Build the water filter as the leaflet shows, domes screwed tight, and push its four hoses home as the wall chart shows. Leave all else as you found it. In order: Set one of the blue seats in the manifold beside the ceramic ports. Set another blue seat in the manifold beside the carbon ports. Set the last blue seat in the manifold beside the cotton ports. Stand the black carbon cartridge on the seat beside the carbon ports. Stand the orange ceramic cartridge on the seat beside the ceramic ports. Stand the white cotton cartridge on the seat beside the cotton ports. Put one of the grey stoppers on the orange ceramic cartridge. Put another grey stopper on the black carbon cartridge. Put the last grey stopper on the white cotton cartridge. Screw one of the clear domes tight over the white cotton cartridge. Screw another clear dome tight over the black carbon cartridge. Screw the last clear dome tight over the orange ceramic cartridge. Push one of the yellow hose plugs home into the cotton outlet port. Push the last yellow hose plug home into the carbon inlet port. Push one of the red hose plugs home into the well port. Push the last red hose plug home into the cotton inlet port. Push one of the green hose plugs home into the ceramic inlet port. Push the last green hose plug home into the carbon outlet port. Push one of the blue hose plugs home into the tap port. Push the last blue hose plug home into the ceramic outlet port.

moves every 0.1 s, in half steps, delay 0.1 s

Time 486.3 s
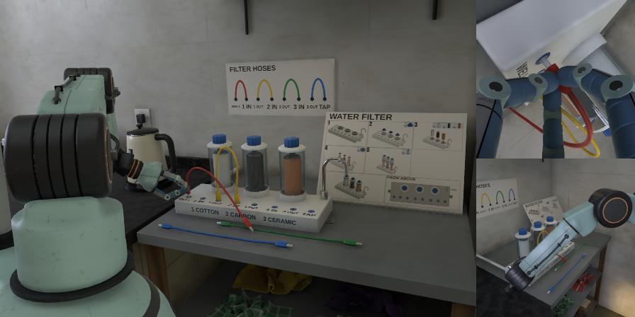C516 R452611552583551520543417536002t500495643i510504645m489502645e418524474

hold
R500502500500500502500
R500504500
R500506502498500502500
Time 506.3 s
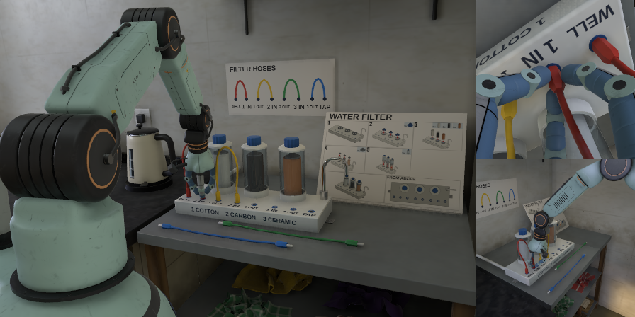C516 R467613547497598522493478597017t500484646i515508646m485509646e457497466

Ri504503500m497502501
hold
hold
hold
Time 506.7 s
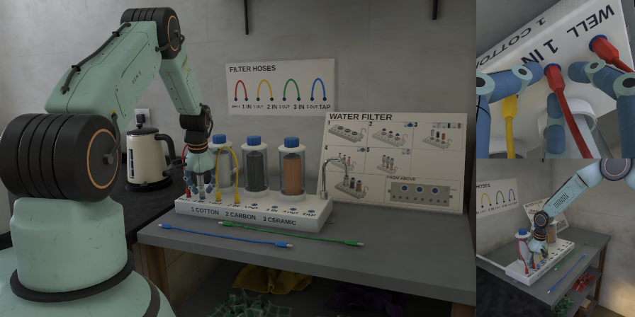C516 R467613547497598522493478597027t500479646i518511646m481511647e457497466

hold
R501496496
R504480484
R506464473
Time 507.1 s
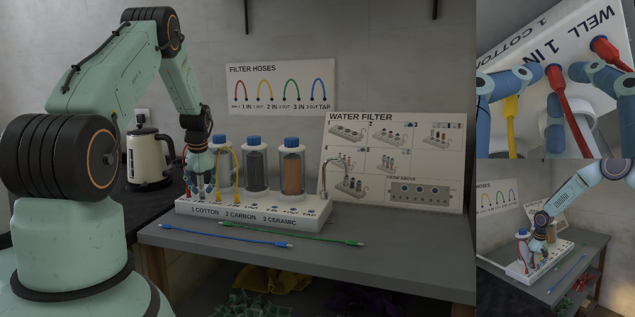C516 R467612546497598522493478597027t500479646i519511646m482511647e457496466

R500464470
R488474472498498498500
R472484468495494493500
R466490457493490491500
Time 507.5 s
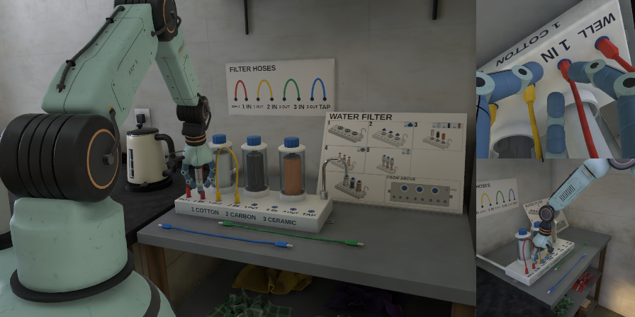C516 R465605538499598521491479597027t500479646i519511646m482511647e455486461

R484494439492486489500
R512492427490484486500
R546492422486480484500
R568494423483476479500
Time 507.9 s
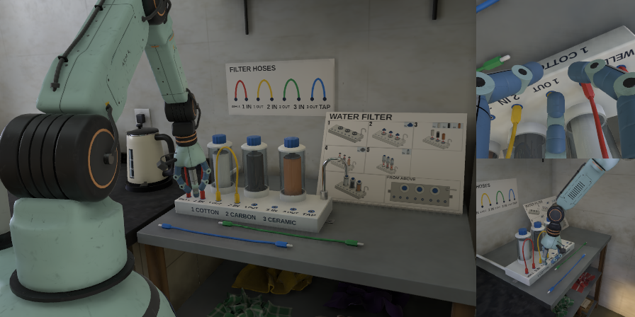C516 R465603525506599516479486597027t500478646i519511646m482511647e454480456

R581498429479474477500
R586500434477472477500
R591500440475472476500
R595500443473472476500
